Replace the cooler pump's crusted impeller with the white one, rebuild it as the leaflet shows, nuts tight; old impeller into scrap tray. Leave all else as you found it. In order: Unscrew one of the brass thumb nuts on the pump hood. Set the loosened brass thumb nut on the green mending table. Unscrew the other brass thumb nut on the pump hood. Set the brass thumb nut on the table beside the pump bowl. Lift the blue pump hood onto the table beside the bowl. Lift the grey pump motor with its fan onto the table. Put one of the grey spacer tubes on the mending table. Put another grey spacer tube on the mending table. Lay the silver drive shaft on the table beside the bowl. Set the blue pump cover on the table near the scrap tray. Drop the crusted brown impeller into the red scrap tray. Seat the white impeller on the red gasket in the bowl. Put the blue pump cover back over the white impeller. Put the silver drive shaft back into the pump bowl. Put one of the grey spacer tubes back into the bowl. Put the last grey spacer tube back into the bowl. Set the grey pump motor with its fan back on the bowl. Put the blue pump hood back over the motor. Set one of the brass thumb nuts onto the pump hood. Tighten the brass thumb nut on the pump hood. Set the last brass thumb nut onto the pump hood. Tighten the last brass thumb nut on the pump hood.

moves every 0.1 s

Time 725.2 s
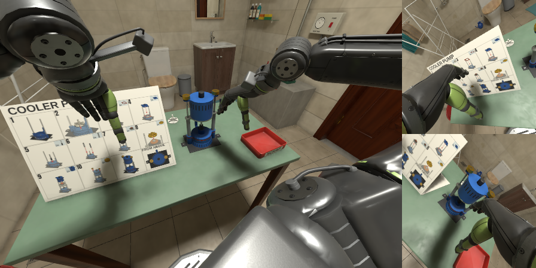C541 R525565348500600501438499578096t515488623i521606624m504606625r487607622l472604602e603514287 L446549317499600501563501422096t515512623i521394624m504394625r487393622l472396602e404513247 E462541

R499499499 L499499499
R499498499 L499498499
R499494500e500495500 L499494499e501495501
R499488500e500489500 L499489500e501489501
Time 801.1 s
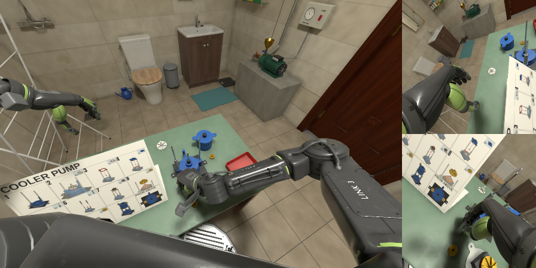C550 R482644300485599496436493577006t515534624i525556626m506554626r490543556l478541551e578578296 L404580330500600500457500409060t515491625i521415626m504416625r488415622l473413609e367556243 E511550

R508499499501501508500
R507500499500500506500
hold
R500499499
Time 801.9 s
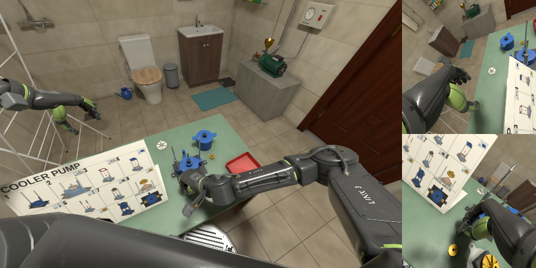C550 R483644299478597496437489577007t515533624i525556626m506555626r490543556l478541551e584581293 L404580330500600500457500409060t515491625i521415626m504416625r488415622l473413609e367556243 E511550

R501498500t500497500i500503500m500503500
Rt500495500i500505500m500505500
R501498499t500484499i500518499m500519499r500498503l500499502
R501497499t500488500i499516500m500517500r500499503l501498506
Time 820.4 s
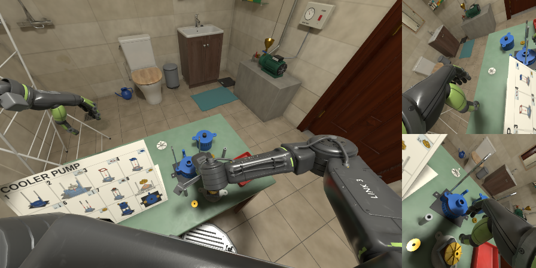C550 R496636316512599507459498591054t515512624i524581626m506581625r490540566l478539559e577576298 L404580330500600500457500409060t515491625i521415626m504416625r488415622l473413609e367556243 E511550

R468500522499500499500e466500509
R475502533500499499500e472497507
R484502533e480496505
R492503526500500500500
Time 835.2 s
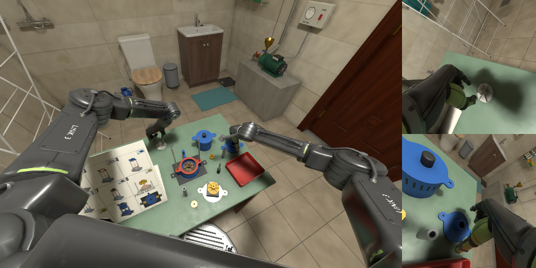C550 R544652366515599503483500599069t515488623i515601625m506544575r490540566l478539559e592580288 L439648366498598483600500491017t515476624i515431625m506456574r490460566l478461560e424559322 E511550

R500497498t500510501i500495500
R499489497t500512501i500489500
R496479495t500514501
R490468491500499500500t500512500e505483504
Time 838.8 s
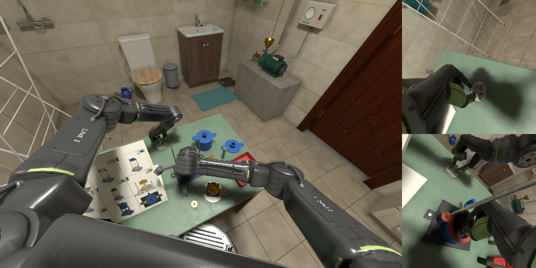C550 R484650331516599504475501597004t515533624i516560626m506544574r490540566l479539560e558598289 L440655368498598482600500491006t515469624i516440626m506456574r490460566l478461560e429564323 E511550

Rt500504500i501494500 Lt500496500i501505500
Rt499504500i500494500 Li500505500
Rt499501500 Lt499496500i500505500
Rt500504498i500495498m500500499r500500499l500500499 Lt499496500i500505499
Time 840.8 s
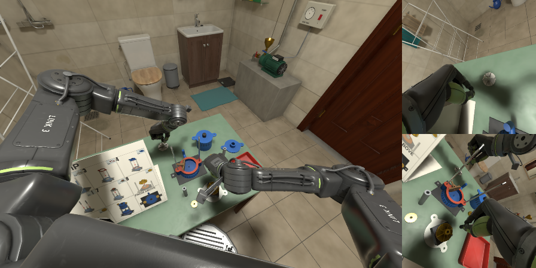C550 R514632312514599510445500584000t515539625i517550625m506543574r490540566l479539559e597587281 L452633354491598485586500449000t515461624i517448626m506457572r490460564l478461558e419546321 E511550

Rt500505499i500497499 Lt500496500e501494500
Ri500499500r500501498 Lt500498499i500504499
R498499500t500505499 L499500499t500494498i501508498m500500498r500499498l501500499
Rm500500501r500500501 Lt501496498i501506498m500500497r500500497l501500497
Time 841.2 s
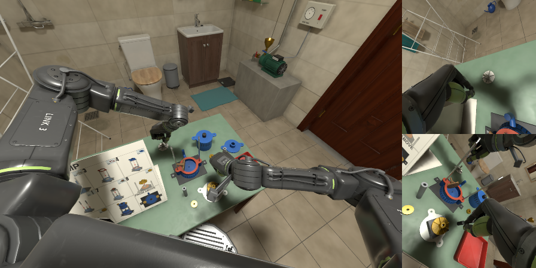C550 R517632312514599509444500583000t514540625i517551626m506543571r490541563l479539557e601586279 L454631353490598485584500446000t515461624i517449625m506456574r490460566l479461559e419545321 E511550

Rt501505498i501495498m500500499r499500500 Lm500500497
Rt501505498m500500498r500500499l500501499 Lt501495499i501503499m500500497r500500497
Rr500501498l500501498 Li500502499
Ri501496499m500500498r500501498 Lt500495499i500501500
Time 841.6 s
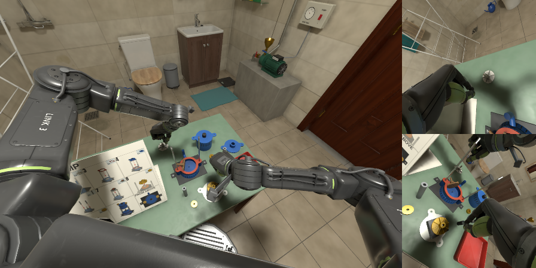C550 R517632312514599509444500583000t515540624i517551625m506544570r490541562l479540556e600586279 L454631353490598485584500446000t515462625i517451625m506456570r490460562l479461556e419545321 E511550

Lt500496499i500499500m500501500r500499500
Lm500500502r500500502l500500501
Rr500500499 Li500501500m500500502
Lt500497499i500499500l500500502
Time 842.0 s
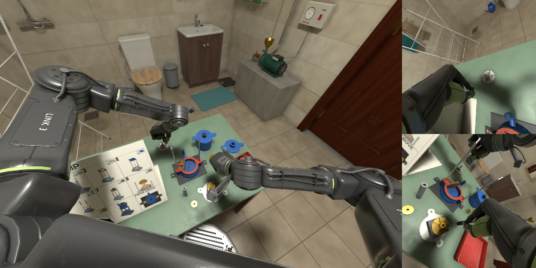C550 R517632312514599509444500583000t515540624i517551626m506544569r490541561l479540555e600586279 L454631353490598485584500446000t515462625i517450625m506456572r491460564l479461557e419545321 E511550

Rt500504499 Lt500496499i500501500m500500501
Ri500496499 L500499500500499500500t501495498i501504498l500500501
Rt501499499i500501500m500500501r500500501l500500501 L497503504500494500500t501500499i500499500
Rt501492500i499510501m500500504r500499503l500500502 L493507509500488500500t500510500i499489501m500500501r499500501
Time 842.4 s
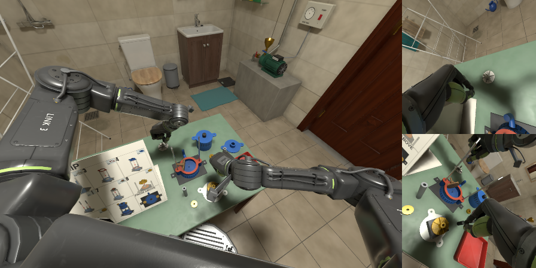C550 R517632312514599509444500583000t515539624i517551625m506544569r490541561l479540555e600586279 L453632354491598485586500450000t515460624i517448625m506456572r491460564l479461558e419546321 E511550

Rt500487500i498517501m500500505r500498504 L491509511500484500500t500516500i498482500m500500502r500500502l500500501
Ri498517500m500500504l500500502 L490511512501483500500i498484500r500500502
Ri499510498r500500502l500500502 L489511512501482500500
Ri499504499m500500501 L488511511500481500500
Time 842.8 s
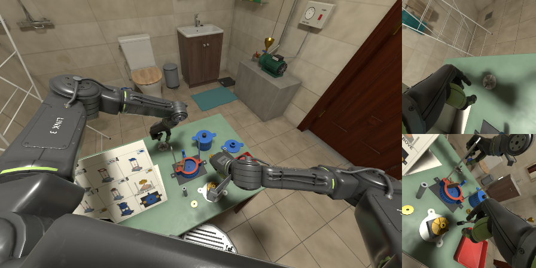C550 R517632312514599509444500583012t514527624i516566626m506543574r490539565l478540558e600586279 L449637359495598483596500473016t515475624i515431626m506456574r490460566l479461559e422551322 E511550

Rr500501501 L489511511500481500500
Rl500499501 L489512511500482501500
L490512511501482501500
Rt500501500 L491512510501483500500e513514502
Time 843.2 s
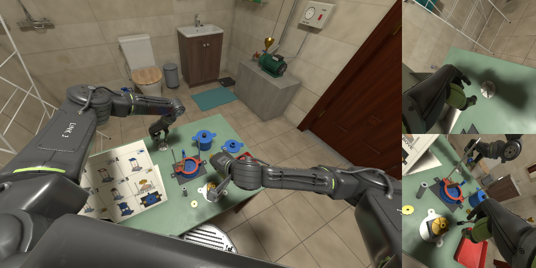C550 R517632312514599509444500583014t515526624i515567626m506543574r490540566l478539559e600586279 L444643364500598482600500501018t515476624i515430626m506456574r490460566l479461559e425558323 E511550

L495513506500489500500e514512502
R499498499l501500500 L498513502500495500500
R495492499 L500508499
R488484499 L500501499
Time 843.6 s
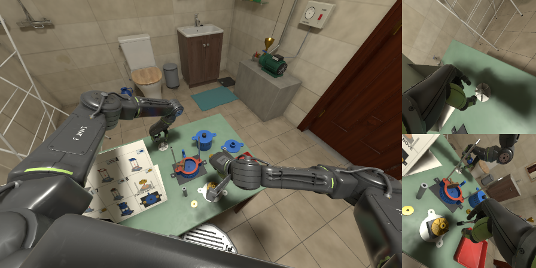C550 R516631312514599509444500583013t515527624i515567626m506543574r490540566l479539559e599585280 L443648366502598482599500512018t515476624i515430626m506456574r490460566l479461559e429562323 E511550

R479474501
R472465503
R468460506
R467461508e464480528 L500499499
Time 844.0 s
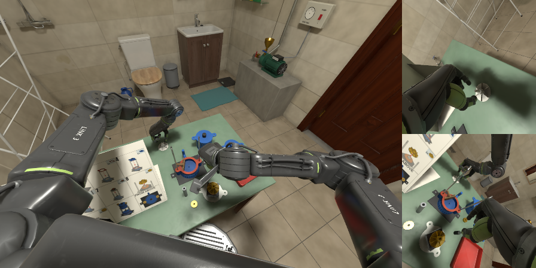C550 R505617314514599509444500583013t515527624i515567626m506543574r490540566l479539559e588581290 L443648366502598482599500512018t515476624i515430626m506456574r490460566l479461559e429562323 E511550

R469466512
R471471516500499500500
R477480516498495501500
R483488515496491503500
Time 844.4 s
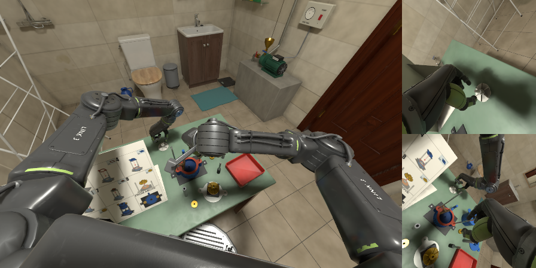C550 R492606320514599508441501581013t515527624i515567626m506543574r490540566l479539559e575574298 L443648366502598482599500511018t515476624i515430626m506456574r490460566l479461559e430562323 E511550

R487497514493488504500
R488502514492486505500
R489507514492485505500
R490510512492484505500
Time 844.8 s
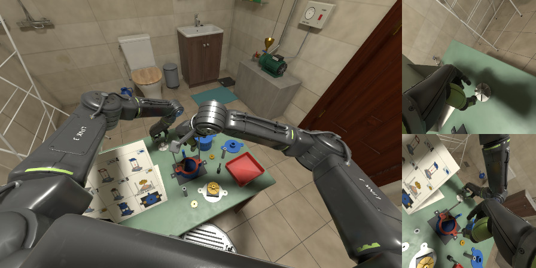C550 R486606327507600499426506567013t515527624i515567626m506543574r490540566l479539559e574575298 L443648366502598482599500511018t515476624i515430626m506456574r490460566l479461559e429562323 E511550

R492514510492484505500
R493516508492485505500
R495517506492485505500
R495518505492485505500
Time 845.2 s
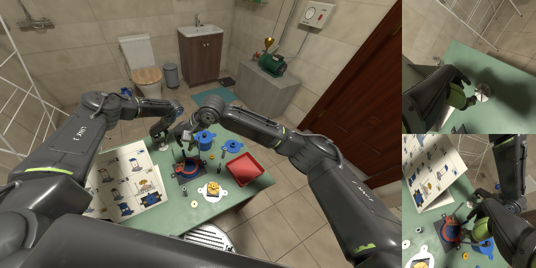C550 R482614330503599487412508547013t515527624i515567626m506543574r490540566l479539559e572579297 L443648366502598482599500511018t515476624i515430626m506456574r490460566l479461559e429562323 E511550

R496519504492485505500
R496519502492485505500
R497519501492485505500
R497519500492484505500
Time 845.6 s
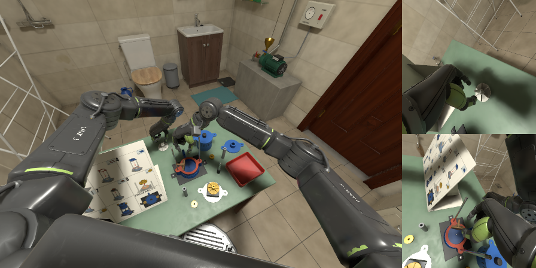C550 R480622332500597475404507526013t515527624i515567626m506543574r490540566l479539559e565583297 L443648366502598482599500511018t515476624i515430626m506456574r490460566l479461559e429562323 E511550

R498520499492484505500e478501503
R497519499492485505500e476495505
R498519500492486504500e471494504
R498519499493487504500e467495503
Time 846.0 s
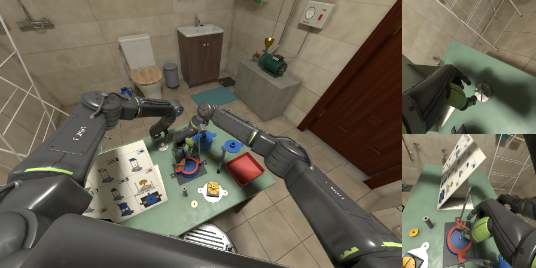C550 R479631331501593462400502502013t515527624i515567626m506543574r490540566l479539559e555583298 L443648366502598482599500511018t515476624i515430626m506456574r490460566l479461559e429562323 E511550

R500519498497492503500e477498502
R501518498e488500501
R502511498e495499501
Re497498501
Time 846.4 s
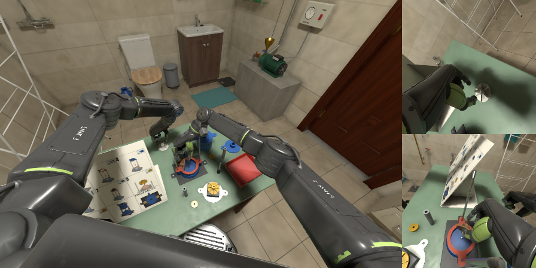C550 R479639331502591459400500495013t515527624i515567626m506543574r490540566l479539559e549582298 L443648366502598482599500511018t515476624i515430626m506456574r490460566l479461559e429562323 E511550

hold
hold
R501506499 L501507498
R501513500500500499500 L501514498501499500500
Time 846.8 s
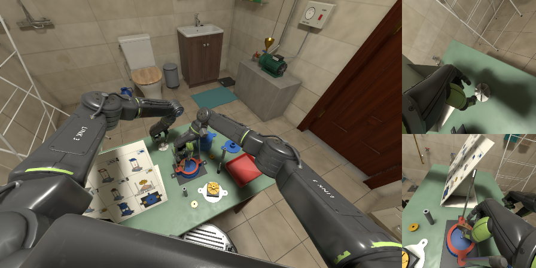C550 R479640331502592460400500495013t515527624i515567626m506543574r490540566l479539559e549582298 L443650366502598482599500512018t515476624i515430626m506456574r490460566l479461559e430563323 E511550

R501516499 L501516498
R501514499500500500500 L501513499
R501508498 L500507499
R501502498
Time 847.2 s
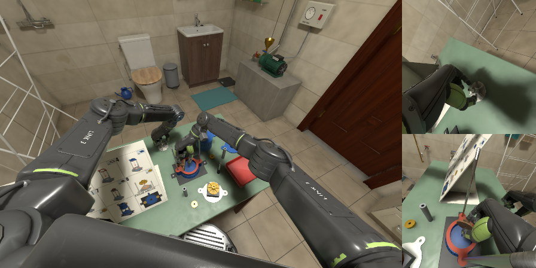C550 R479646331502591459400500495013t515527624i515567626m506543574r490540566l479539559e545584297 L443656365502599483599500512018t515476624i515430626m506456574r490460566l479461559e432567323 E511550

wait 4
R501498498
hold
hold
Rt500505500i500495500 L501496500t500496501i500506500
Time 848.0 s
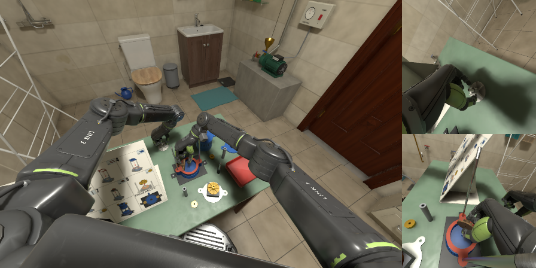C550 R479646331502591459400500495013t515527624i515567626m506543574r490540566l479539559e545584297 L443656366502599483599500512018t515476624i515430626m506456574r490460566l479461559e432567323 E511550

L501495500
Ri500495500 L501496500t500495500i500506500
Rt500504500i501494500 Lt500494500i500506500
Rt500504500i501495500 Lt500494500i501506500
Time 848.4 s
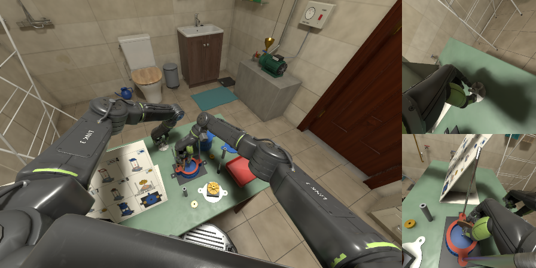C550 R479646331502591459400500495005t515532624i515561626m506543574r490540566l479539559e545584297 L443655366502599483599500512009t515471625i515437626m506456574r490460566l479461559e432567323 E511550

Rt500504500i501494500 Li501506500
Rt500504500i500495500 Lt500495500i501506500
Rt500504500i500494500 Lt500494500i501506500
Rt500504500i501495499 Lt500494499i501507499
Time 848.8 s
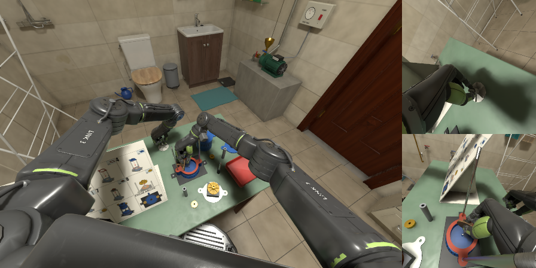C550 R479646331502591459400500495000t515537624i516555626m506543574r490540566l479539559e545584297 L443655366502599483599500512000t515465625i516444626m506456574r490460566l479461559e432567323 E511550

Rt500505500 Lt500498499i500505499
Rt501503499i501496499 Lt501494498i501507497m500500499r500500499l500500499
Rt501506497i501492497m500500498r500500498l500500499 Lt501491497i501509496m500500497r500500497l501500497
Rt501508497i502489496m500500497r500500497l500500497
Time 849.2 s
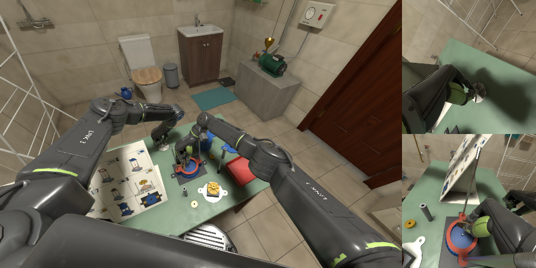C550 R479646331502591459400500495000t515539624i517553626m506543574r490540565l479539559e545584297 L443655366502599483599500512000t515465625i516447626m506456573r490460565l479461558e432567323 E511550

Rm500500497 Lt501490497m500500497r500500497
Rt501509497i501491497m500500497r500500497l501500497 Lm500500497r500500497l500500498
Rm500500497r500500497 Li501509497m500500497l500500498
R501498498m500500497l501501498 Lm500500497r500500497l500500498
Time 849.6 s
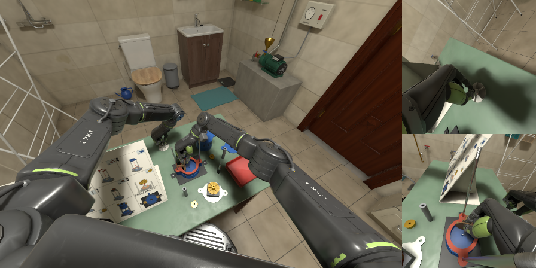C550 R479646331502591459400500495000t515539624i516552626m506544570r490540562l479539556e545584297 L443655366502599483599500512000t515464624i516446625m506456569r490460561l479460555e432567323 E511550

R501497498m500500497r500500497l500500498 L500497499m500500497r500500497l500499498
R501495498 L500496499
R501493498m500500497r500501497l500500498 L501494499m500500497r500499498l500499498
R501490498 L501493498
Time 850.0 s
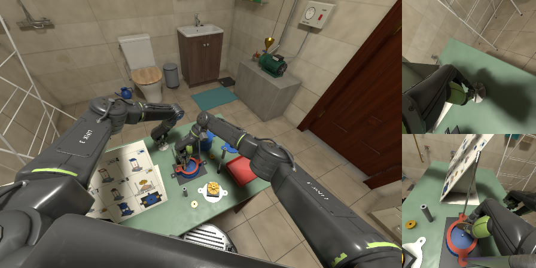C550 R479645331502591459400500495000t515539624i516552626m506544566r491540559l479540553e546584297 L443654366502599483599500512000t515464624i516446626m507456566r491460558l479459553e432566323 E511550

R502487499m500500497l500501498 L500491498
R502485499m500501498r499501499 L500490499m500499498r499499499l500499499
R501485498 L501489499
R500485498e503491504 L501489498
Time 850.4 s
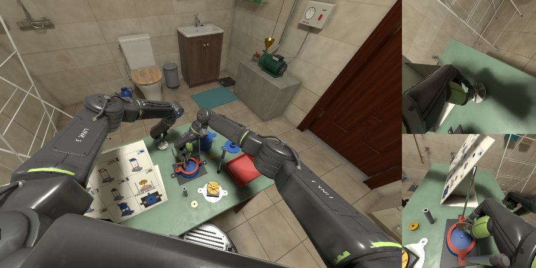C550 R479639331502591460400500495000t515539624i516552626m506544564r490541557l479541552e549582298 L443650366502599483599500512000t515464624i516446626m507455564r490459557l478458552e430564323 E511550

R501487498m500501499r500501499l500501499e502490506 L501491498r500498499
R501490499e501492504 L501492499
R501494498e499496502
hold
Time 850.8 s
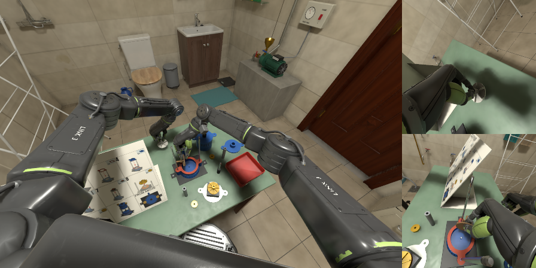C550 R479635331502591460400500495000t515539624i516552626m506545563r490542556l478542551e551579300 L444647366502599483599500512000t515464624i516446626m507455563r490457556l478458551e429562323 E511550

hold
hold
R502489498501502497500
R504477498502504494500
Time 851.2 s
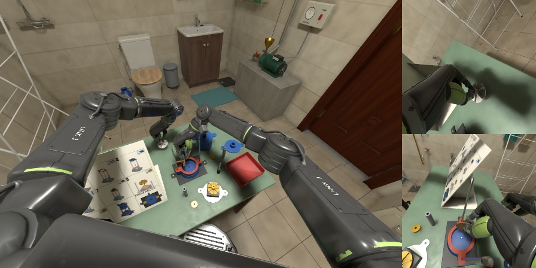C550 R479634331503591460400502496000t515539624i516552626m506545563r490542556l478542551e552578300 L444648366502599483599500512000t515464624i516446626m507455563r490457556l478458551e429562323 E511550

R507462497504506491500
R509452496505508488500
R512447493505509486500e518455509
R516448489505509485500
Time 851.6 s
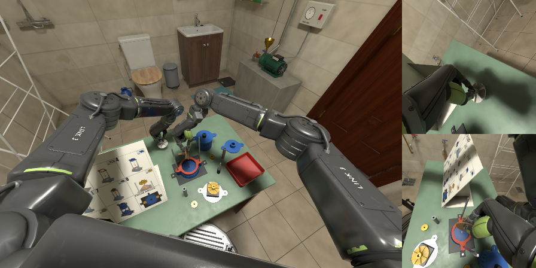C550 R483615330514593465402518508000t515539624i516552626m506545563r490542556l478542551e561564303 L443648366502599483599500512000t515464624i516446626m507455563r490457556l478458551e429562323 E511550

R522455484505509486500
R528466480505509487500 L500497498500501500500
R536482476505508487500 L503491492500505500500
R542496474505508486500 L506484486500510500500
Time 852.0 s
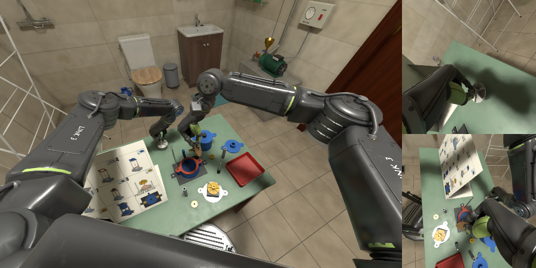C550 R495601323528591470409536523000t515539624i516552626m506545563r490542556l478542551e573549302 L444646365502599483600500509000t515464624i516446626m507455563r490457556l478458551e428561323 E511550

R545510475505509486500e531485490 L508478481500515500500e486477499
R545520478505509486500e528489489 L509475478500517500500t502490497
R546526484503507490500 L510473476500519500500
R545529490502503495500 L511473477500519500500
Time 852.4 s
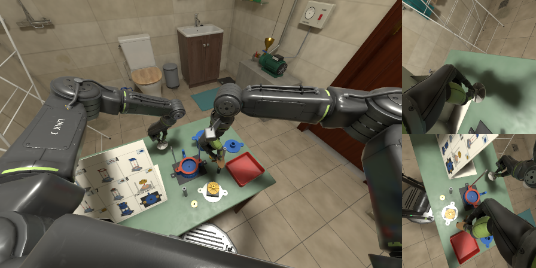C550 R515608314541587472421549537000t515539624i516552626m506545563r490542556l478542551e586545297 L447636356497599484599500484000t515464624i516446626m507455563r490457556l478458551e420550322 E511550

R546532496501501498500t503508497r500501500 L513472479499518500500
R546533501 L514472480499518501500
R545532507 L517473484500519500500
R543531513e521515484 L521475488500519500500
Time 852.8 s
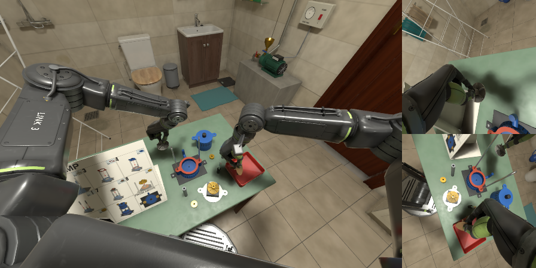C550 R535622315543586472422551538000t516539624i517552626m506545563r490543556l478542551e600552289 L453625349493599485590500457000t515464624i516446626m507455563r490457556l478458551e416542320 E511550

R541529519500500500500e514512488 L526484493499518500500
R537526523 L531494496499518500500
R528521522 L532505494499518500500
R518517517 L531512490500518500500e524505507
